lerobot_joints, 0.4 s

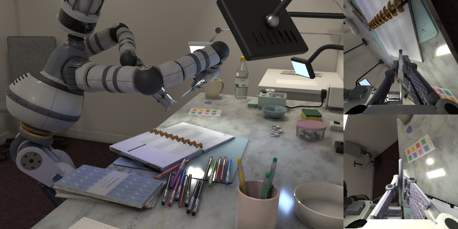R joints 121 64 102 76 -45 -87 171, 482 -266 159, 7 76 -64, 48 -59 -65, 8. L joints 145 -18 78 96 -119 -50 143, 359 -285 107, 48 -59 -64, 7 76 -65, 10. Torso joints 346. Camera -156 -1405 432, 41 87 -29, 91 -42 0
{"right_j1.pos": 120.6, "right_j2.pos": 63.6, "right_j3.pos": 102.3, "right_j4.pos": 75.8, "right_j5.pos": -45.1, "right_j6.pos": -87.3, "right_j7.pos": 170.5, "right_grip.pos": 7, "left_j1.pos": 145.0, "left_j2.pos": -17.8, "left_j3.pos": 78.2, "left_j4.pos": 95.7, "left_j5.pos": -118.6, "left_j6.pos": -49.7, "left_j7.pos": 143.0, "left_grip.pos": 8, "t1.pos": 345.7}

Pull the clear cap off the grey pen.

{"right_j1.pos": 121.9, "right_j2.pos": 63.0, "right_j3.pos": 101.7, "right_j4.pos": 74.7, "right_j5.pos": -47.3, "right_j6.pos": -90.4, "right_j7.pos": 168.3, "right_grip.pos": 0, "left_j1.pos": 145.1, "left_j2.pos": -14.5, "left_j3.pos": 78.6, "left_j4.pos": 94.8, "left_j5.pos": -107.6, "left_j6.pos": -49.8, "left_j7.pos": 135.6, "left_grip.pos": 0, "t1.pos": 345.6}
